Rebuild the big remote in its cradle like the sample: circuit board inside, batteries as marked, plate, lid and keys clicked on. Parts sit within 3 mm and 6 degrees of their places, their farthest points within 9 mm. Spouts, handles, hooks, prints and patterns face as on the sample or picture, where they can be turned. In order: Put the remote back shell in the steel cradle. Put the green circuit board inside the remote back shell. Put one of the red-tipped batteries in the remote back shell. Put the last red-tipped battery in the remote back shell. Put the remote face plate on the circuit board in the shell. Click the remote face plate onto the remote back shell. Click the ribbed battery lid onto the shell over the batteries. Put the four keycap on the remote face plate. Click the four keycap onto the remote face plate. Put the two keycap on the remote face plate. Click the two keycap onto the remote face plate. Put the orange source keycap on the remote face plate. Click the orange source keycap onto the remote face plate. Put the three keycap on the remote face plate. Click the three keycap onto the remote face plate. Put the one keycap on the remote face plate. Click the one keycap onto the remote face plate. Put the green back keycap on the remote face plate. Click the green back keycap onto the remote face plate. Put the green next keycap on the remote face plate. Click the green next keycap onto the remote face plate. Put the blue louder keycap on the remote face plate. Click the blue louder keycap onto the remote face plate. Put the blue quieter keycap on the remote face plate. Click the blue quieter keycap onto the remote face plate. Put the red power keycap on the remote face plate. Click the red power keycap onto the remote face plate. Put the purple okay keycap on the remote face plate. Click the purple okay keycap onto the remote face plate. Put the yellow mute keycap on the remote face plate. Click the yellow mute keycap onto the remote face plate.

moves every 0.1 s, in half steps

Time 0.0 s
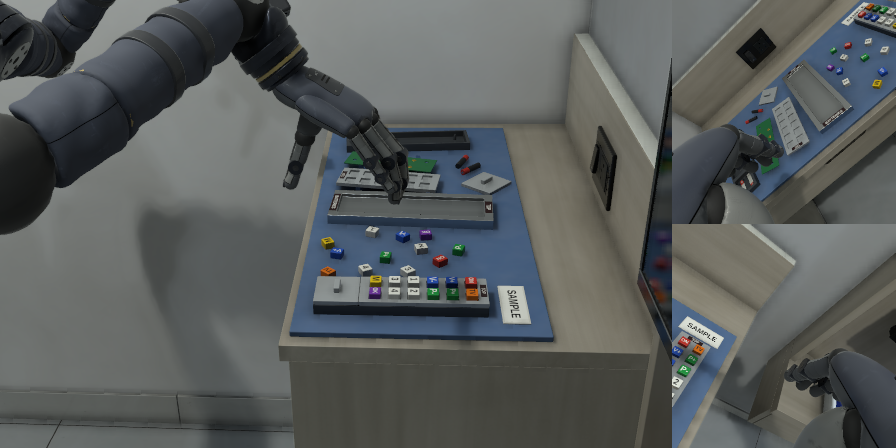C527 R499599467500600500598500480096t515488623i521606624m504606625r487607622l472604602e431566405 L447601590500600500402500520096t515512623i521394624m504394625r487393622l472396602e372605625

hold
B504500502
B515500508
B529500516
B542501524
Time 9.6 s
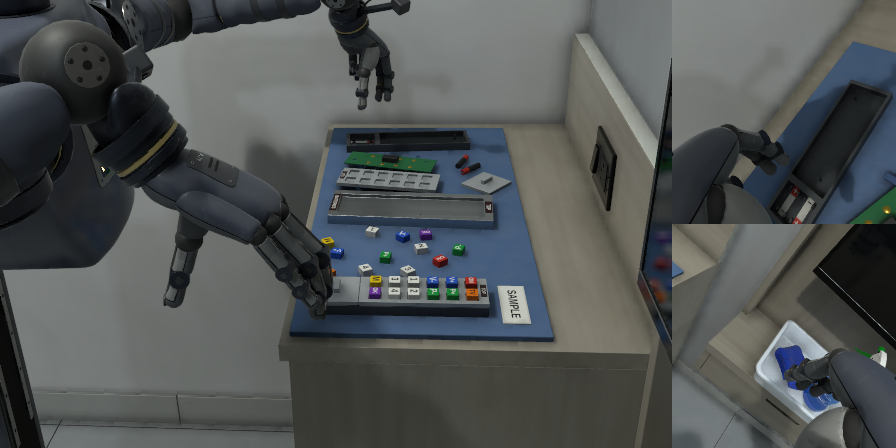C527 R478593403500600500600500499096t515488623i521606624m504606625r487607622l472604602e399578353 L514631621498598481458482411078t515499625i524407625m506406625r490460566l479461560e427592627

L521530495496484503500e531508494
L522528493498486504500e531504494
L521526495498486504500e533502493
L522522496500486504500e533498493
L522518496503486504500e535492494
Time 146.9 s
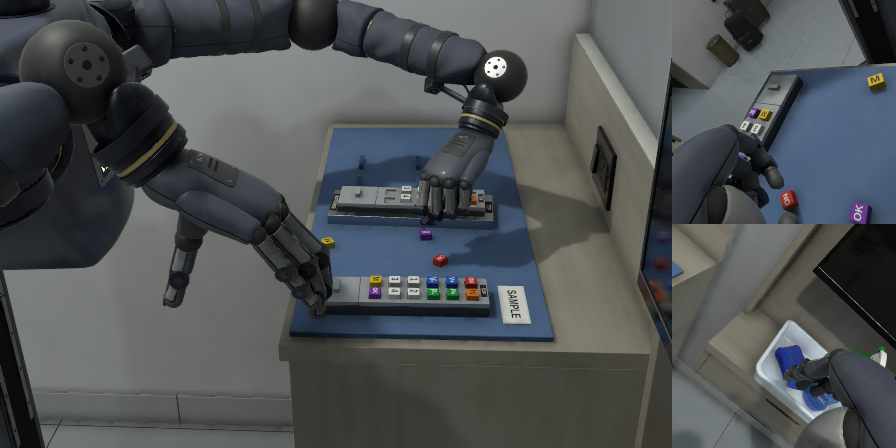C527 R478593403500600500600500499096t515488623i521606624m504606625r487607622l472604602e399578353 L533645524498600497571504570011t518472606i517435608m506457574r490460566l479461559e489584584

L493548433500546500500e534524414
L495554463500534500500
L497546489500518500500
L499528502500506500500
hold
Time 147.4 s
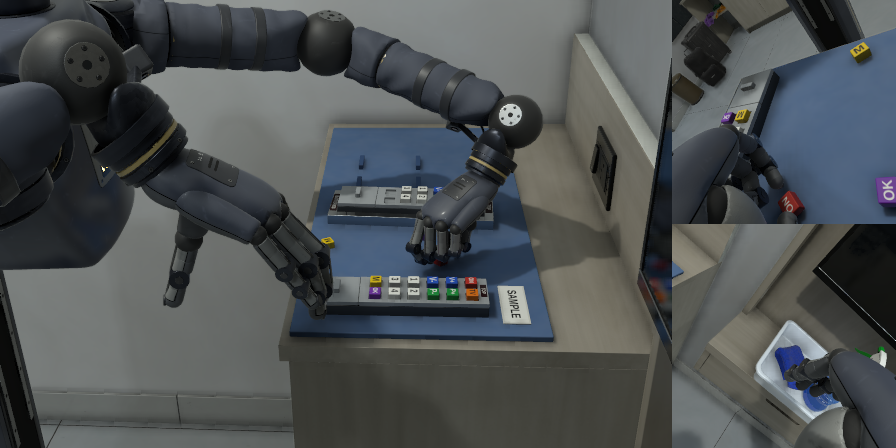C527 R478593403500600500600500499096t515488623i521606624m504606625r487607622l472604602e399578353 L532655517497600498585504553011t517471605i517434608m506457574r490460566l479461559e494590570

hold
L500504500500500500500
Lt500501502
hold
hold
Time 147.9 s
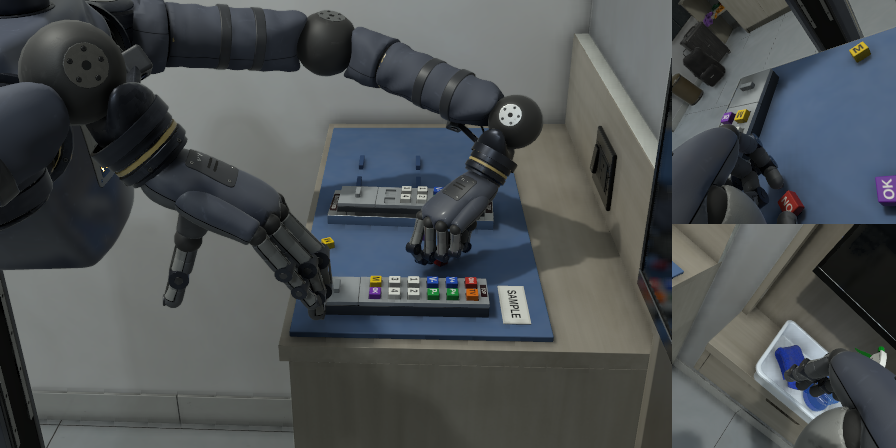C527 R478593403500600500600500499096t515488623i521606624m504606625r487607622l472604602e399578353 L532655517497600498585503553010t517471605i517434608m506457574r490460566l479461559e494590570

L500488500500494500500t500502502
L500478500500488500500
L502482501500474500500
L502498501500464500500t500500499
L501514503499470502500
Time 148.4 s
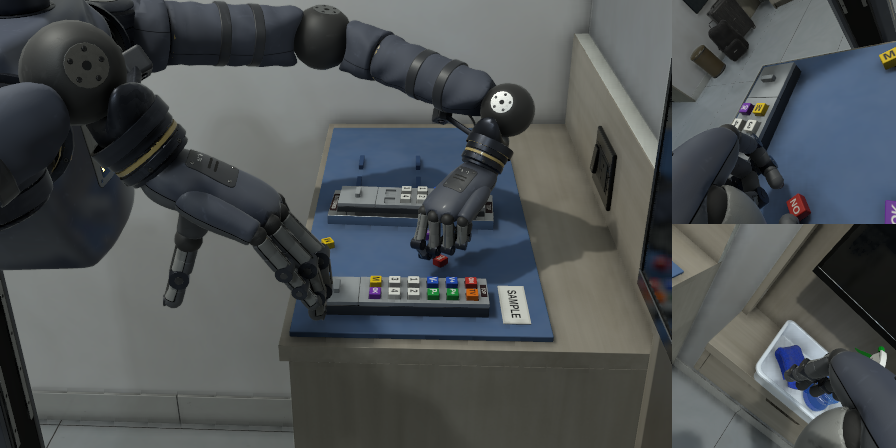C527 R478593403500600500600500499096t515488623i521606624m504606625r487607622l472604602e399578353 L533653517498600498573503569012t517473607i517434608m506457574r490460566l479461559e493589575

L501522503499484502500e494508511
L500516500500494500500e498500504
hold
hold
hold
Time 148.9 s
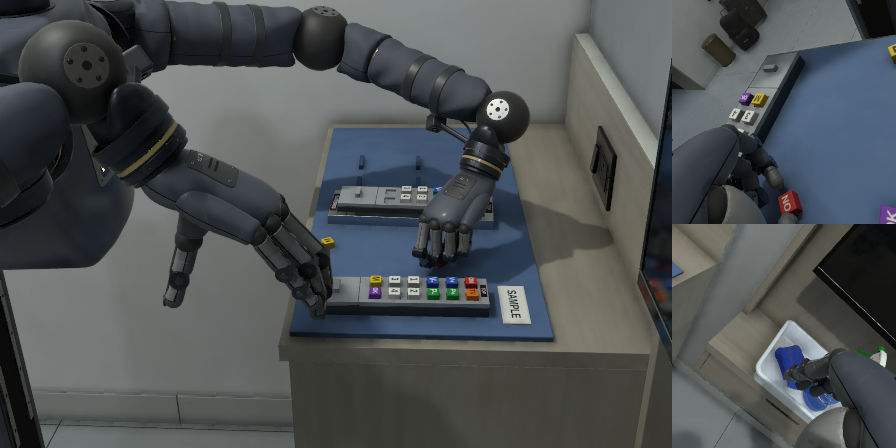C527 R478593403500600500600500499096t515488623i521606624m504606625r487607622l472604602e399578353 L533655517497600498569504572012t517472606i517434608m506457574r490460566l479461559e492590577

L500500500500504500500t500496500i500504500
L500500500500508500500t500495500i500505500
hold
Li500505500
Lt500498500i500505500
Lt500502500i500501500
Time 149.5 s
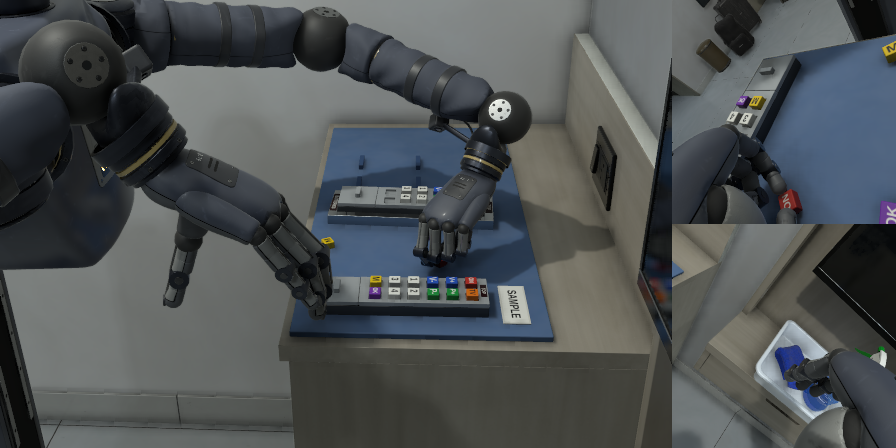C527 R478593403500600500600500499096t515488623i521606624m504606625r487607622l472604602e399578353 L533655517497600498572504570005t517468607i518440609m506457574r490460566l479461559e492590576

Lt501499499i501502498m500500499r500499499l500500499
L500498500t501498498i501503497m500500497r500499498l500500498
L500478500500496500500i500502498r500500497l500500497
L502456505500490500500t500496498i500505498m500500497r500500497
L511444526500478500500t500495498i501506498m500500497r500500497l501499498
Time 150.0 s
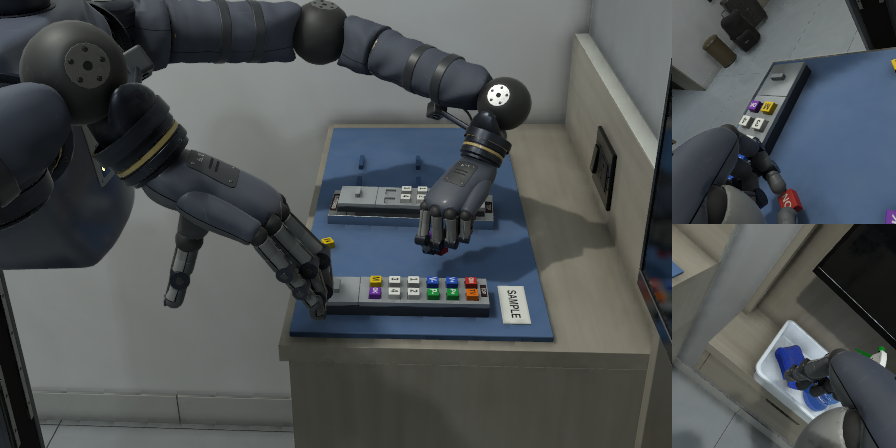C527 R478593403500600500600500499096t515488623i521606624m504606625r487607622l472604602e399578353 L533649518497600498568503573005t518468606i518440608m506457570r490460562l479461556e492588578

L521444554500466500500m500500497r500500497l501499498
L531464578498460499500t500494497i501507497m500500497r500500497l501499498e473478558
L537488592500460500500e473486551
L540498596500460500500m500500497r500499497l500500498e471496546
L539500596500460500500e475500539
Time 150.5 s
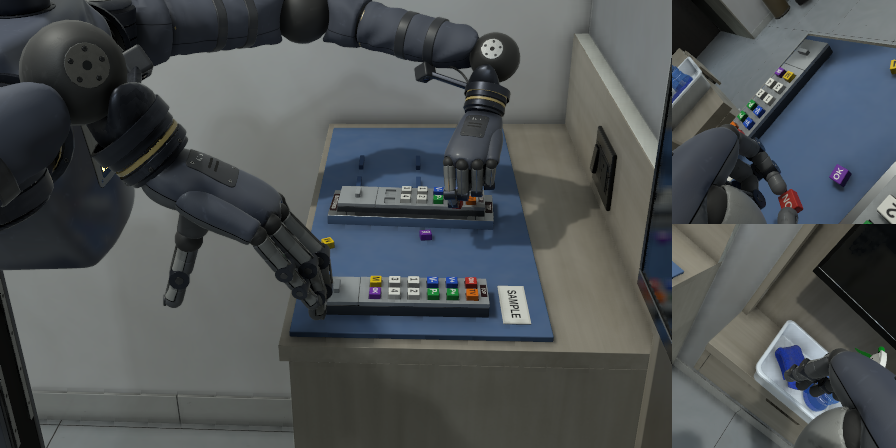C527 R478593403500600500600500499096t515488623i521606624m504606625r487607622l472604602e399578353 L542643541499600497536504593005t518468607i518440608m506457566r490459558l479460553e485583592

L538502595500462500500m500500497l500500498e473502533
L535504587500464500500e483502523
L525514563500474500500m500499498r499499499l500499499
L514522537500486500500
L508516515
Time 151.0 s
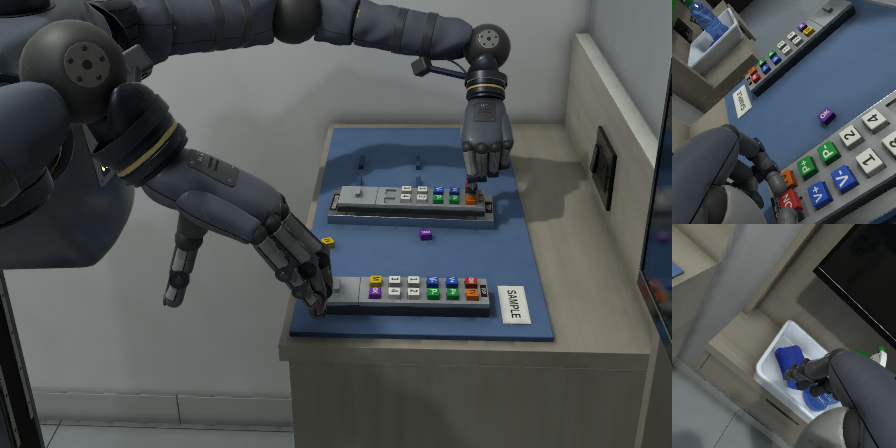C527 R478593403500600500600500499096t515488623i521606624m504606625r487607622l472604602e399578353 L549646558499600496513504599005t518468607i518440608m506456563r490458557l478459552e481585597

L503506504m500499500r500499499l500499499
L500500500503500499500
hold
hold
L498504499500504500500
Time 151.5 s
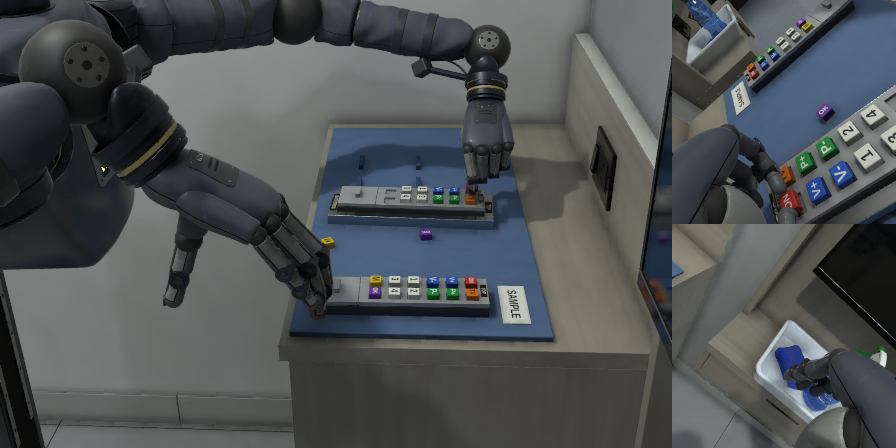C527 R478593403500600500600500499096t515488623i521606624m504606625r487607622l472604602e399578353 L549646558500600497513503599005t518468607i518440608m506455563r490457556l478458551e481585597

L499508497500506500500
L501510498
L500510500
hold
hold
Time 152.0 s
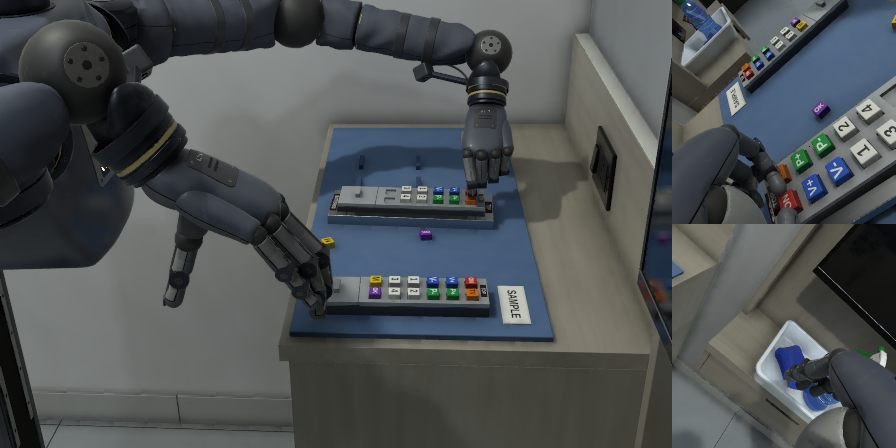C527 R478593403500600500600500499096t515488623i521606624m504606625r487607622l472604602e399578353 L549648558500600497516503599005t518468607i518440608m506455563r490457556l478458551e482586596

Lt499495498i501505498
Lt500498499i500502499
Lt500501500i500499500
L500500500t501503500i500498500
L500494500t500504500i499496500
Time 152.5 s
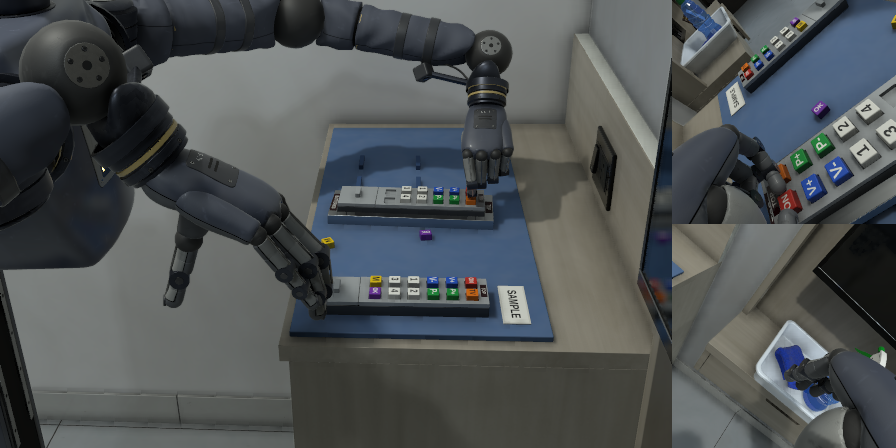C527 R478593403500600500600500499096t515488623i521606624m504606625r487607622l472604602e399578353 L549648558499600497516503599008t518470607i518439608m506455563r490457556l478458551e482586596

L500488500
Lt500501500i500497500m500501503r500501502l500501501
Lt500499500i500499500m500501506r500503503l501503503
Lr500502506l500501504
Lm500500506r500501504l500501503
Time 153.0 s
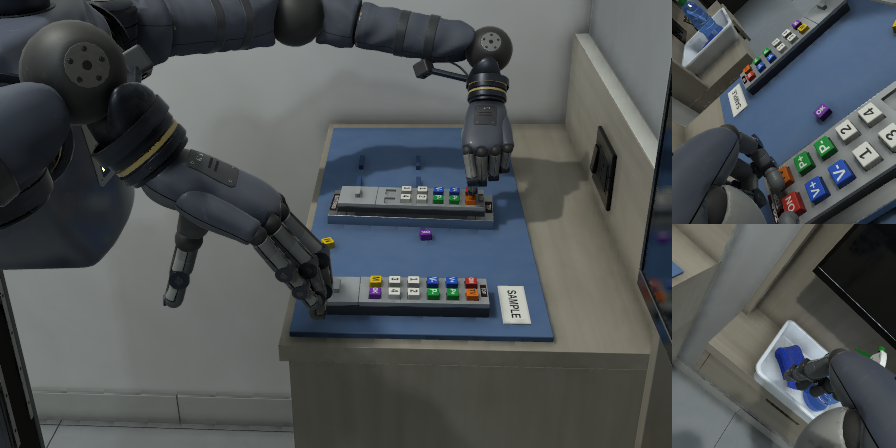C527 R478593403500600500600500499096t515488623i521606624m504606625r487607622l472604602e399578353 L549647558499600497516503599010t518471607i518436608m506456568r490460560l478460554e482586596

Lt500496500i501504500m500501507r500500507l501501506
Lt500495500i501505500l501501505
Li501505500
Li500505500
L503500499t500498500i500505500
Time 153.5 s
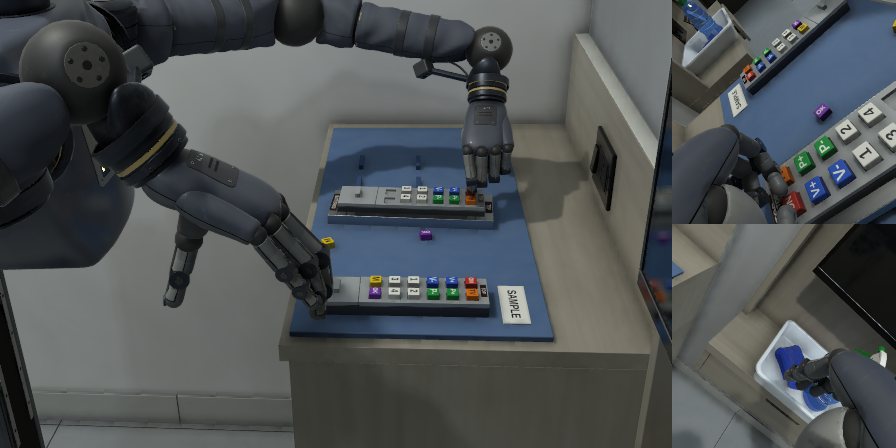C527 R478593403500600500600500499096t515488623i521606624m504606625r487607622l472604602e399578353 L550647558499600497516503599001t518466607i519442608m506457575r490460566l479461560e482586596

L501502498i500505500
L500506500t500497500i501505500
L499514502t500497500i501504500
L499520502498498499500t499497500
L499530502500496500500t500497500i500501500
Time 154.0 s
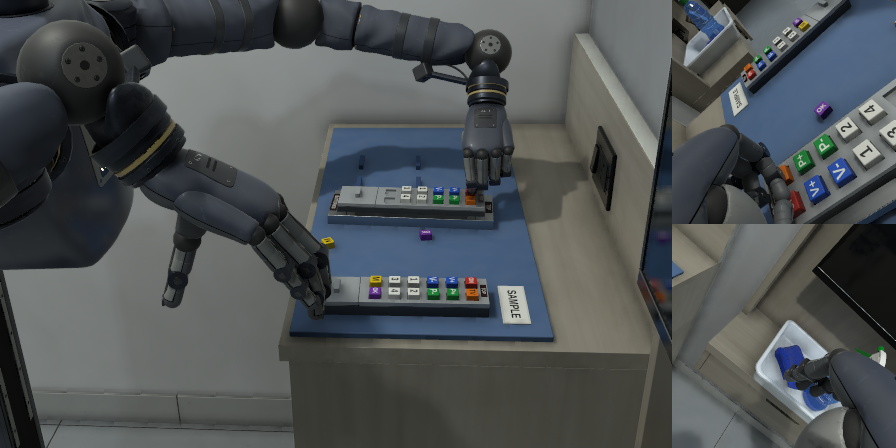C527 R477593403500600500600500499096t515488623i521606624m504606625r487607622l472604602e399578353 L550648557500600496515504599000t517461605i520449607m506457575r490460566l479461560e482587596

L500540504t500497501
L499546506501498503500
L499552506
L500554504
L500548504
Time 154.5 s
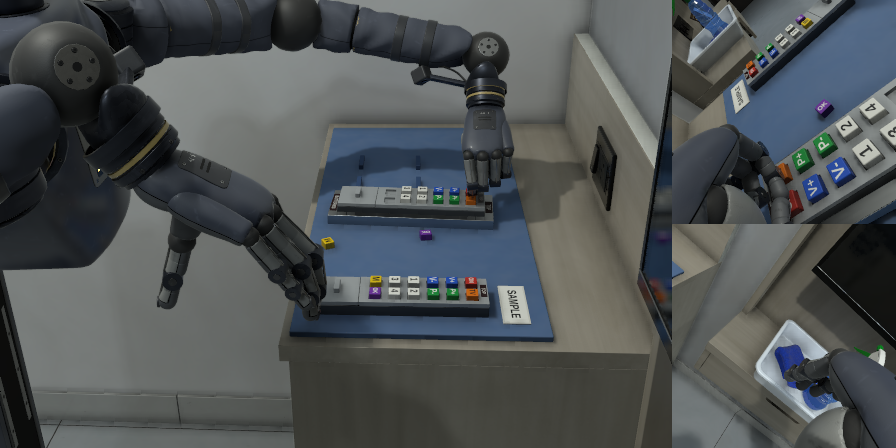C527 R477593402500600500600500500096t515488623i521606624m504606625r487607622l472604602e399578353 L550649557501600495513505599000t517460603i520449605m506457575r490460566l479461560e482588595

L498524504503504504500t500502503e501498498
L499502502503506504500t501502502i499498502m500500499r500500499
L499498502502504501500t501499500i500501500m500500497r500500497l500500498
Lt501496499i500503499l501500497
Lm500500497r500500497
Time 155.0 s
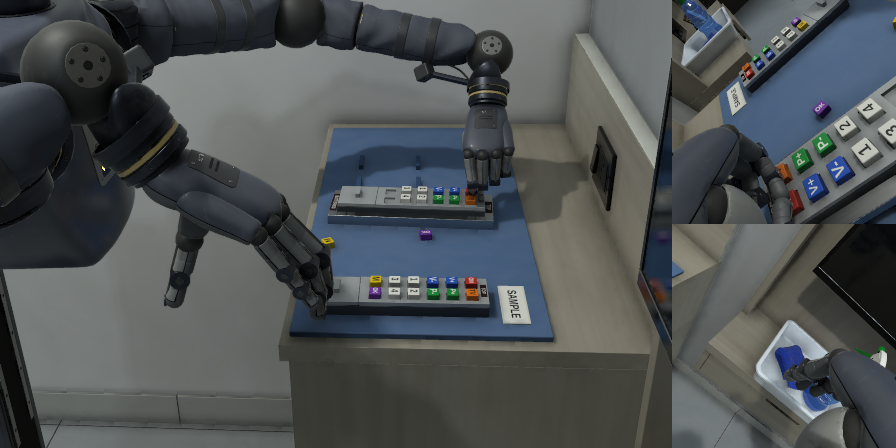C527 R478593403500600500600500499096t515488623i521606624m504606625r487607622l472604602e399578353 L550648558499600497516503599000t517460605i519449606m507457572r490460563l479461557e482586595

Li501504499m500500497r500500497l501499497
L500498500500502500500t501496498l500500498
L499486497500508500500t501500499i500499499m500500499r500500499l501500500
L493472492500518500500t500506501i499491501m500500503r500500502l500500502
L480474478500536500500t500511502i498486501m500500505r500499504l500500502
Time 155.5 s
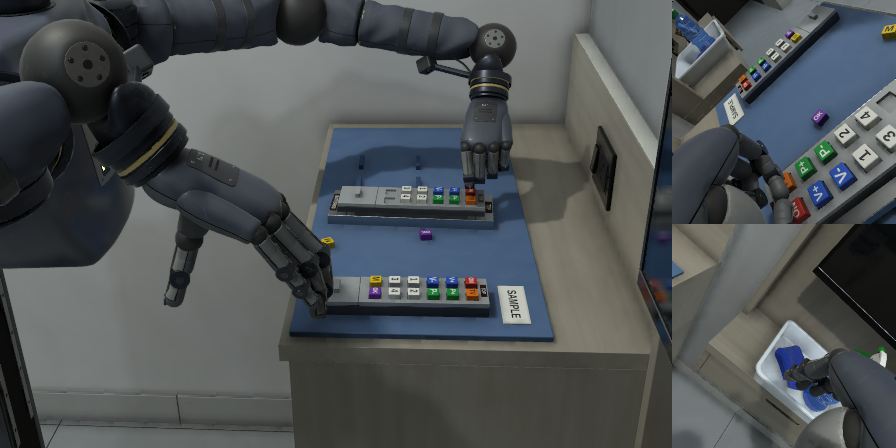C527 R478593403500600500600500499096t515488623i521606624m504606625r487607622l472604602e399578353 L548644557499600497525503597000t518463606i519444607m507457571r490460562l479460557e483585595

L466488466500554500500t500511503m500500502
L461500459500564500500m500500502r500500502l500500502
L459504458500566500500t500503499i499498500r500500502e525496466
L457508457500566500500l500500502e522494467
L457506457502568501500e522496464
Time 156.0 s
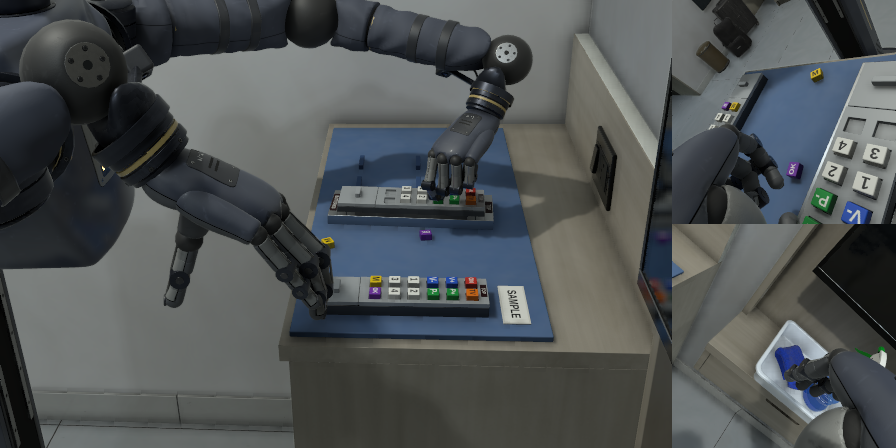C527 R478593403500600500600500499096t515488623i521606624m504606625r487607622l472604602e399578353 L537645545498600498576503565011t518472606i517435608m507457574r490459566l479461559e488584587

L459510458501568503500e518500462
L462518461499566502500e516504466
L468530467500564500500e517510464
L476540476500558500500e515514463
L489540487500540500500
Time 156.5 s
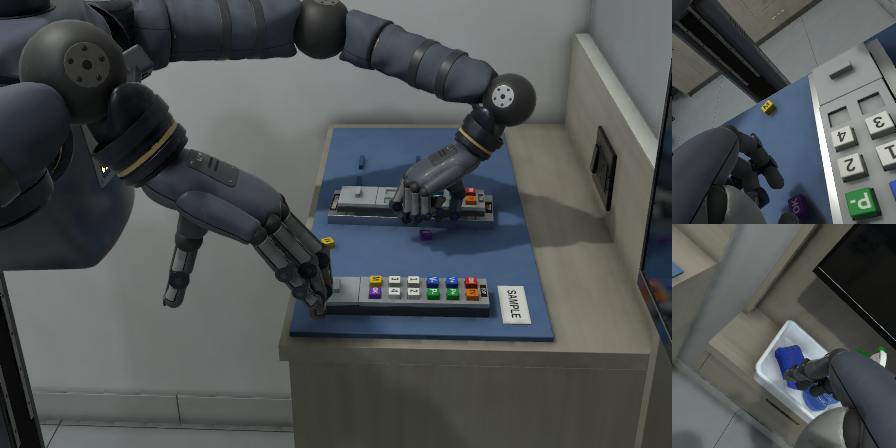C527 R478593403500600500600500499096t515488623i521606624m504606625r487607622l472604602e400578353 L529652537497600499599503512011t518472606i517434608m507457574r490459566l479461560e492586577

L496534495502522501500
L500520500
L499508502500502500500
hold
hold
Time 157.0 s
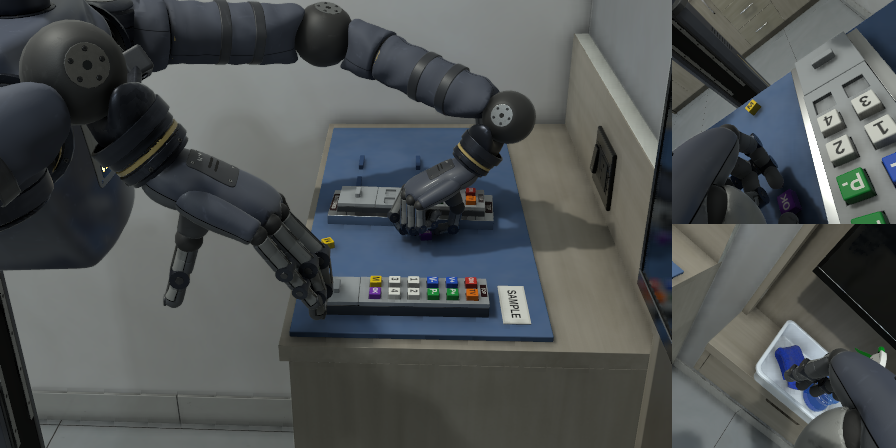C527 R478593403500600500600500499096t515488623i521606624m504606625r487607622l472604602e400578353 L529656537497600500600503506011t518472606i517434608m507457574r490459566l479461560e493588575

Lt500496500i501504500
Lt500495500i501505500
hold
Li500505500
Lt500498500i500505500
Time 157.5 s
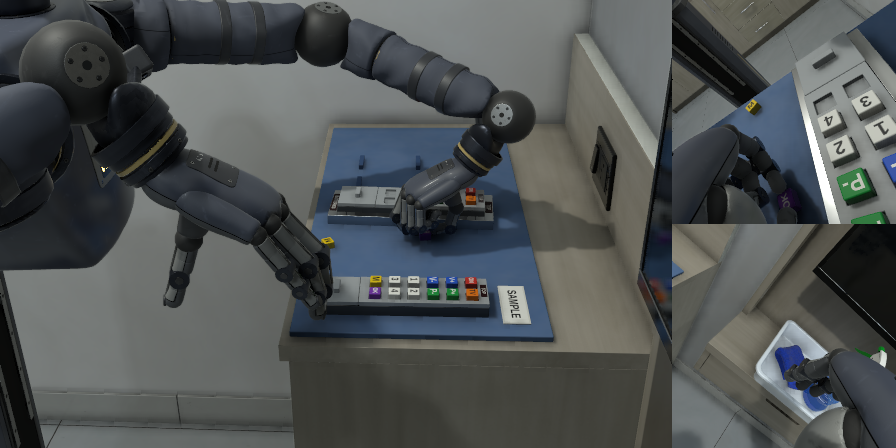C527 R478593403500600500600500499096t515488623i521606624m504606625r487607622l472604602e399578353 L529655537497600500600503506005t518468606i518440608m507457574r490459566l479461560e493588575

Lt500501499i500501499r500500499
Lt500498498i500503498m500500498r500500498l500500498
L500498500500498500500m500500497r500500497
L500486500500492500500t501495498i501505498m500500497r500500497l501500497
L499472502500482500500t500495498i501506497m500500497r500500497
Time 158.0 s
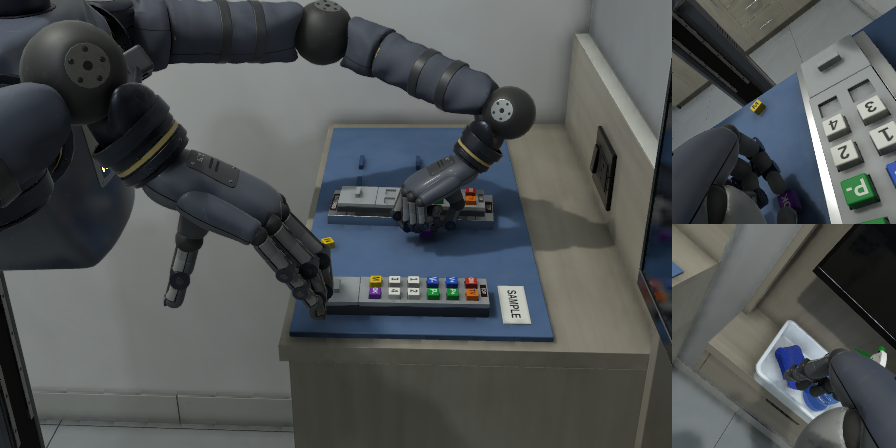C527 R478593403500600500600500499096t515488623i521606624m504606625r487607622l472604602e399578353 L529653537497600500599503510004t518468606i518440608m507457571r490459563l479461557e493587575

L496464507500462500500t500494498i501507497m500500497r500500497l501499498
L491462513500444500500t500494497m500500497r500500497l500500498
L488468523500436500500m500500497r500500497l500500498e463484573
L481474531498432499500e453484584
L477482535497432501500m500500497r500499497l500499498e442490587
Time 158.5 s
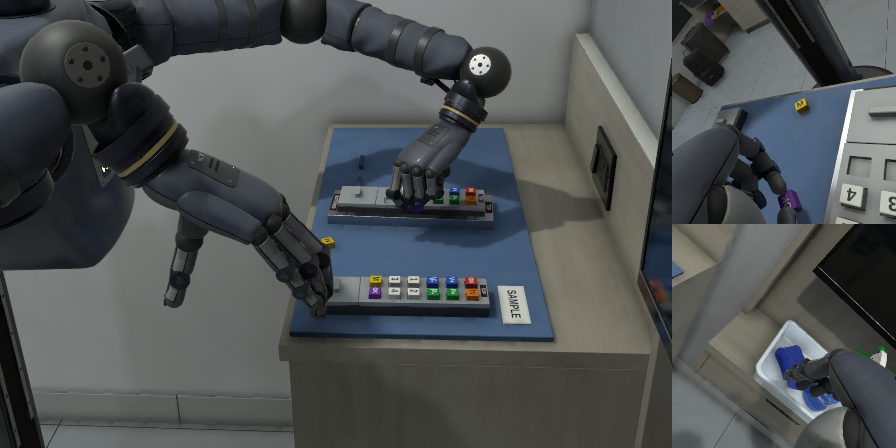C527 R478593403500600500600500499096t515488623i521606624m504606625r487607622l472604602e399578353 L525645542498600498579503561004t518468607i518440608m507457567r491459559l479460554e485584592

L476488537497432501500e435496583
L478490538500432500500e428494580
L477492540500432500500m500499498r499499498l500499498e421492576
L476496537499434502500e421492567
L478502533499440502500
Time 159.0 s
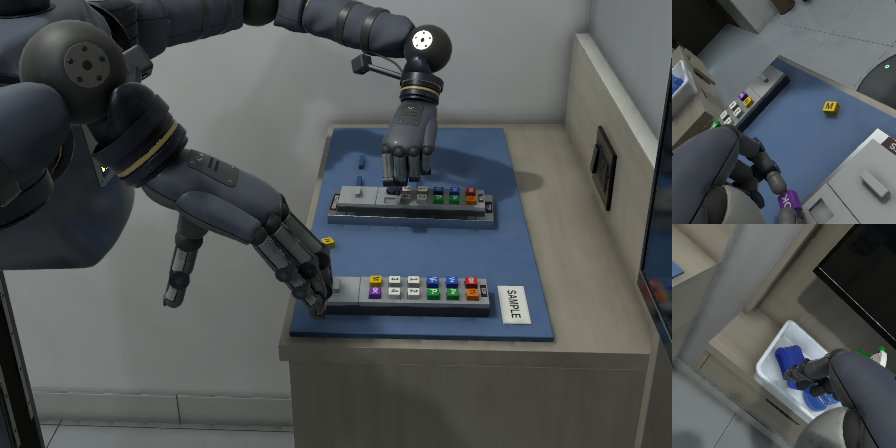C527 R478593403500600500600500499096t515488623i521606624m504606625r487607622l472604602e399578353 L519643552499600497528503596005t518468607i518440608m507456564r490458556l478458551e465582613

L485514524500458500500
L492520514500478500500
L497516505500492500500
hold
hold
hold
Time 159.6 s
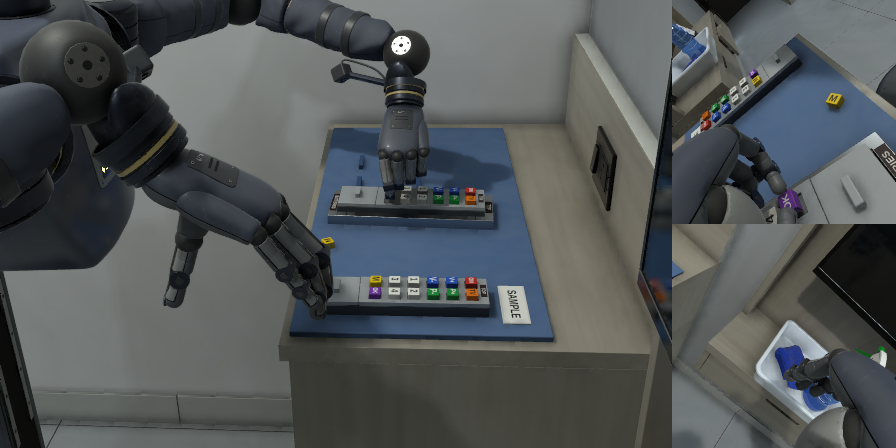C527 R478593403500600500600500499096t515488623i521606624m504606625r487607622l472604602e400578353 L518646555499600497513503599005t518468607i518440608m507456563r490458556l478458551e458582618

L500504500500500500500
L500508500500498500500
L500512500
L500512500
L500508500
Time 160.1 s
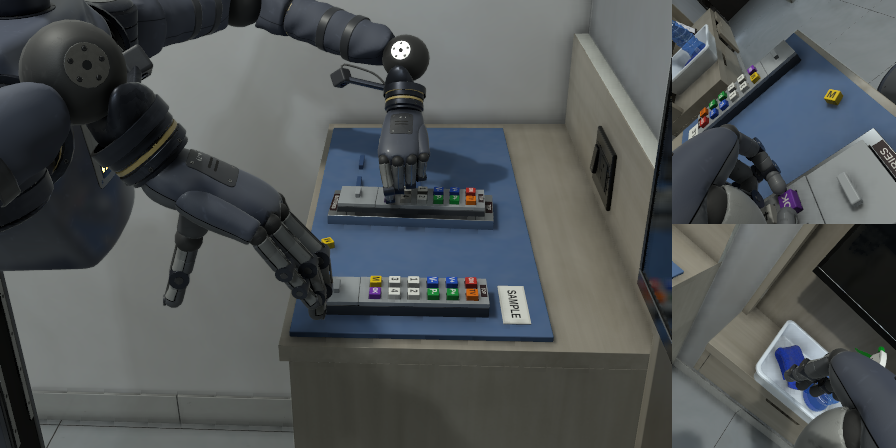C527 R478593403500600500600500499096t515488623i521606624m504606625r487607622l472604602e400578353 L518648555499600497512503599005t518468606i518440608m507456563r490458556l478458551e458583617

hold
hold
Lt500496498i501506497m500499499r500499500
L500502500t500499499i500502499m500499500
Lt500501500i500499500m500501500r500501500
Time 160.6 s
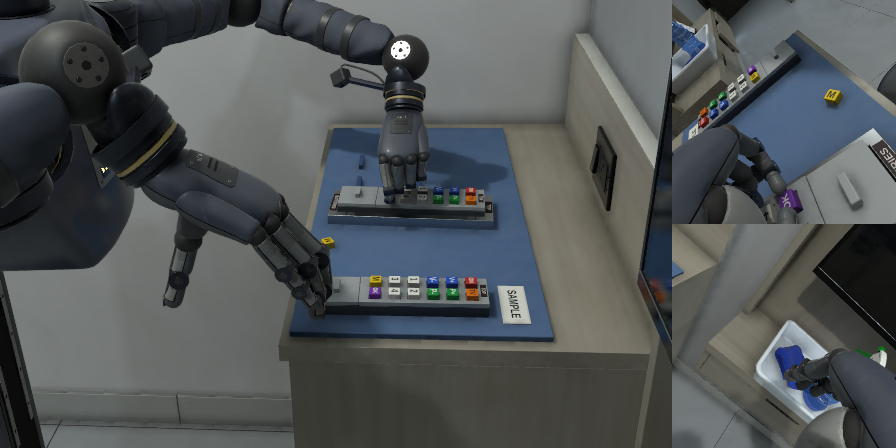C527 R478593403500600500600500499096t515488623i521606624m504606625r487607622l472604602e400578353 L518648555499600497512503599005t518468606i518440608m507455563r490457556l478458551e458583617

L500500500t500503500i500498500m500501501r500501500
L500494500t500504500i500496500
L500490500t500502500m500500502r500500501l500501501
L498492499m500501506r500501504l501503503
L498496499m500501507l500502505
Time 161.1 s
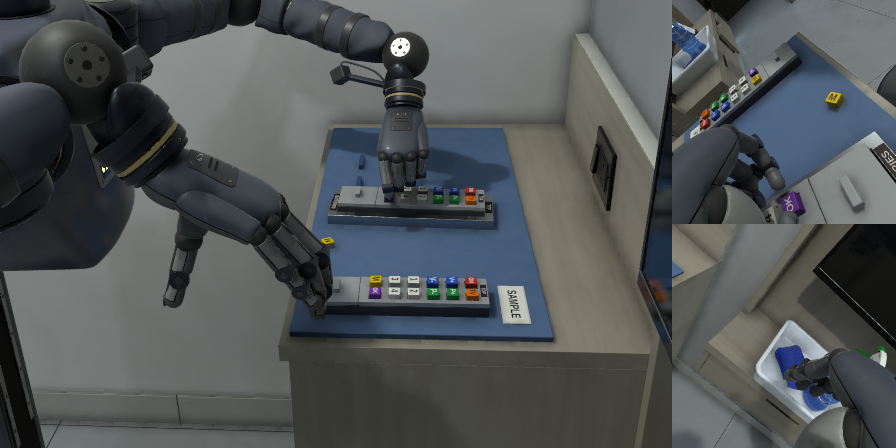C527 R478593403500600500600500499096t515488623i521606624m504606625r487607622l472604602e400578353 L517647555499600497513503599010t518471606i518436608m507457568r490459558l479461553e458583618

Lm500500506r500501507
Lm499499504l500500502
Lt500496500i500504500m499499504r500500505l501500504
L502500501t500495500i500505500
L503500499i501505500m500500501
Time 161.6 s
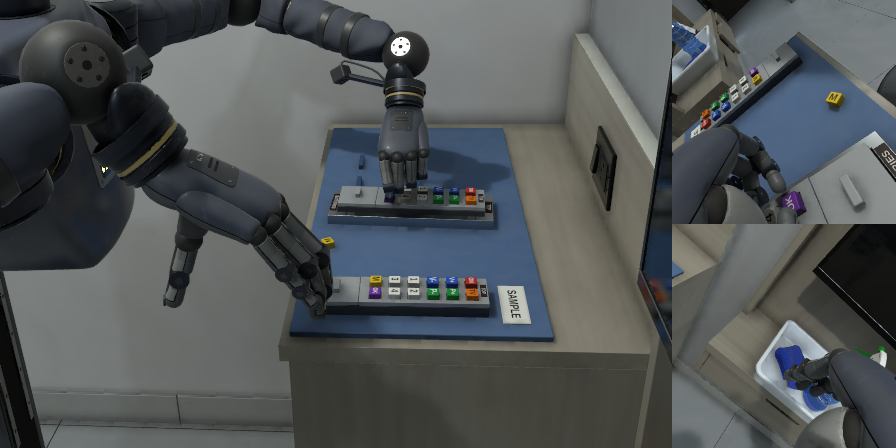C527 R478593403500600500600500499096t515488623i521606624m504606625r487607622l472604602e400578353 L518647555499600497512503599004t518467606i518439608m506456574r490460566l479461559e458583618

Li501505500
Lt500498500i501505500
L500502500i500505500
L500506500t500498500i500505499
L500512500500498500500t500497500i500505499
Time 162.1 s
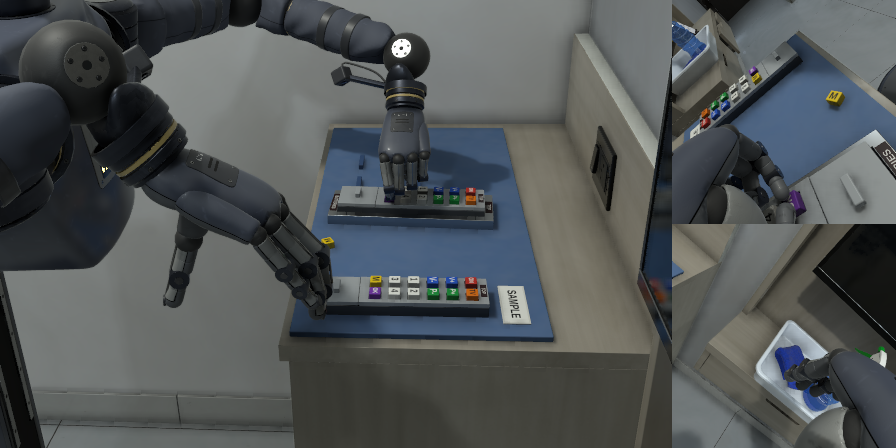C527 R478593403500600500600500499096t515488623i521606624m504606625r487607622l472604602e400578353 L518648555499600497512503599000t518464606i519447608m506457574r490460566l479461559e458583617

L500518500
L499526502500498500500t500497501
L500534504500498500500
L499538506t500498502
L499544506501498503500
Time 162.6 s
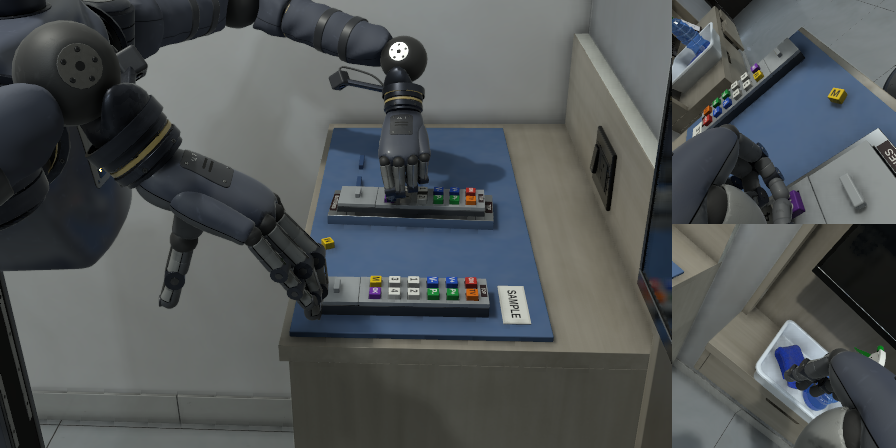C527 R477593403500600500600500499096t515488623i521606624m504606625r487607622l472604602e399578353 L518649554501600496510504599000t517461604i520449605m506457574r490460566l479461559e458584617

L499544506
L499540506
L498520504501504503500
L498502504502506501500e503492499
L499498502502504501500t501501501i500499501
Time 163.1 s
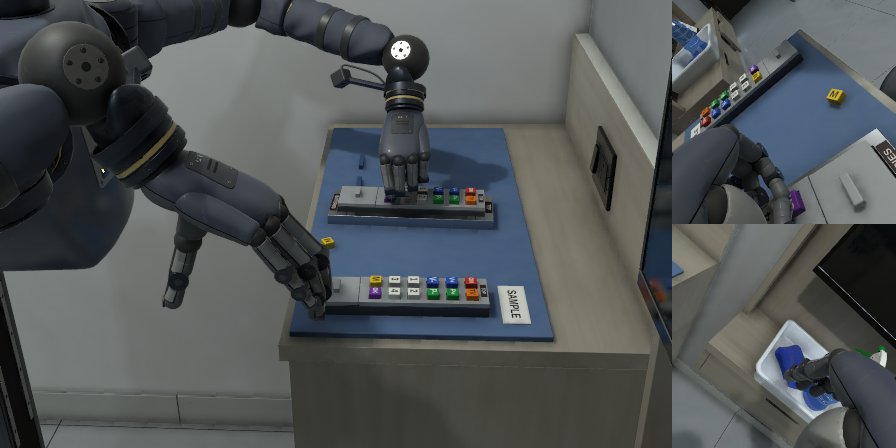C527 R478594403500600500600500499096t515488623i521606624m504606625r487607622l472604602e399579353 L518648555500600496512503599000t517460606i519448607m506456574r490460566l479461559e458583617

Lt501498499i501503499m500500498r500500498l500500498
Lt501495497i501506497m500500497r500500497
Lm500500497r500500497l501500497
L498500499m500500498r500500498
L494488494500498500500t500499499i500500499l501500500
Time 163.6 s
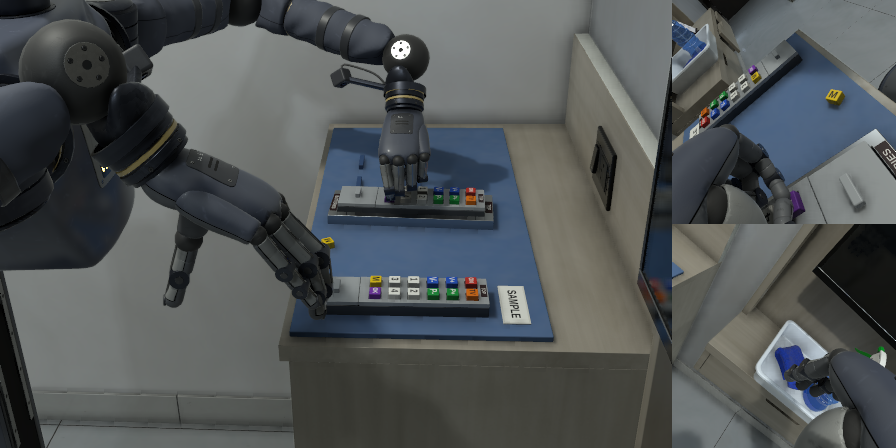C527 R478593403500600500600500499096t515488623i521606624m504606625r487607622l472604602e400578353 L518648554500600497512503599000t518460606i519450607m506456571r490460563l479461556e458583617

L486478488500494500500t500506501i499491501m500500502r500500502l500500502
L468482474500484500500t500511502i498486501l500500503
L452492458500474500500t500511502i498487501m500500502r500500502l500500502
L440500450500468500500m500500502r500500502l500500502
L438502446500466500500t500503499l500500501
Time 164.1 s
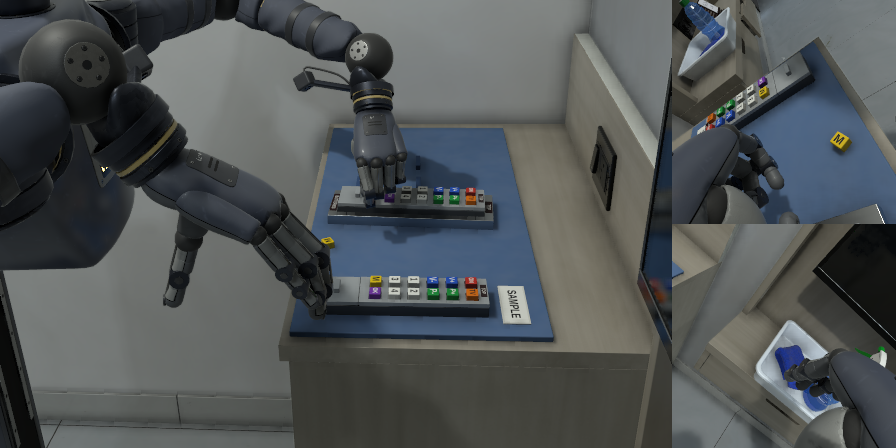C527 R478593403500600500600500499096t515488623i521606624m504606625r487607622l472604602e400578353 L506645545500600497491503600011t518472607i517434608m506456574r490460566l479461559e451581621

L439506445500466500500
L440512447497468501500
L450526458497470501500
L466542470500472500500e500506500
L482544483500480500500e505508498
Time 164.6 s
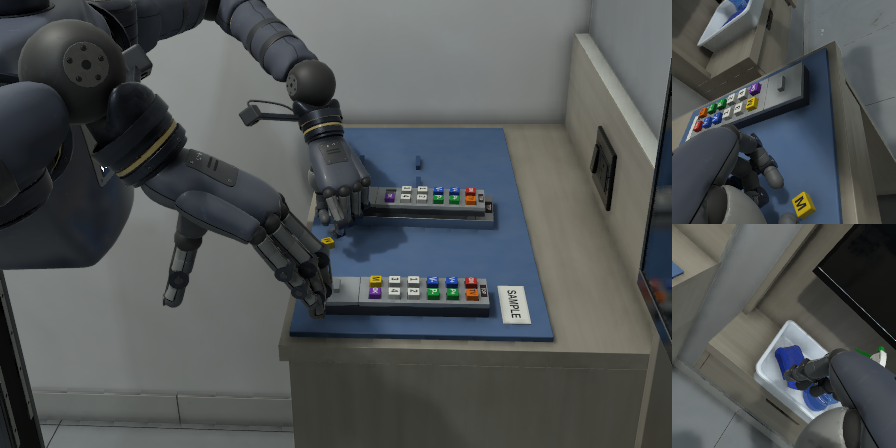C527 R478593403500600500600500499096t515488623i521606624m504606625r487607622l472604602e399578353 L493652533501600497464503593012t518472606i517434608m506456574r490460566l479461560e446582623

L494536494e505508498
L500520500
hold
hold
hold
L500502500500498500500t500495500i501505500
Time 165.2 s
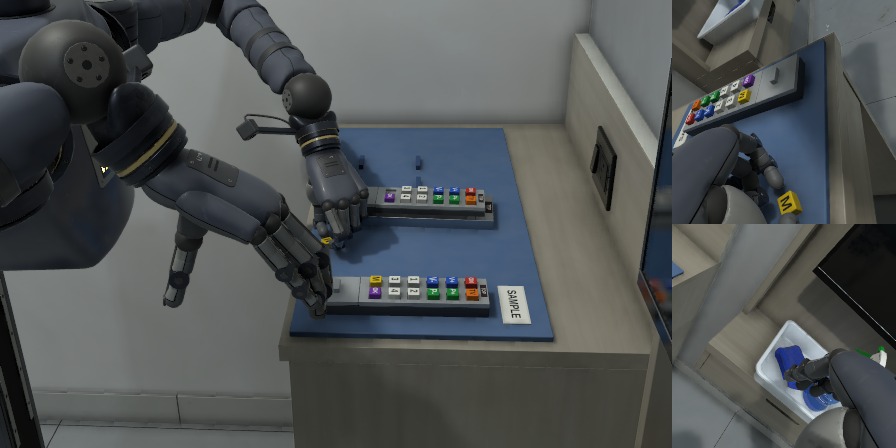C527 R478593403500600500600500499096t515488623i521606624m504606625r487607622l472604602e400578353 L493655533501600497462503593012t518472606i517434608m506456574r490460566l479461560e447583623

L502502501
Li501505500
Li500505500
Lt500499500i500503500
Lt500501499i500502499
Lt500499498i501503497m500500498r500500498l500500498
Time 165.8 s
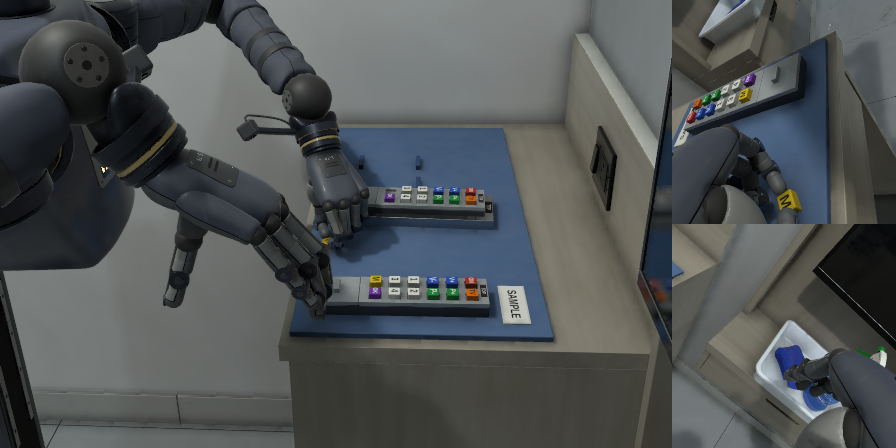C527 R478593403500600500600500499096t515488623i521606624m504606625r487607622l472604602e400578353 L494655533501600497462503592005t518468606i518440608m506456574r490460566l479461560e447583623

L500498500500498500500m500500497r500500497l500500497
L500484500500490500500t500496499i500504499m500500497r500500497
L500470500500478500500t500495499i500505499m500500497r500500497l501500497
L501464503500458500500t500495498i501506498m500500497r500500497
L503462506500440500500t500494497i501507497m500500497r500500497l501499498
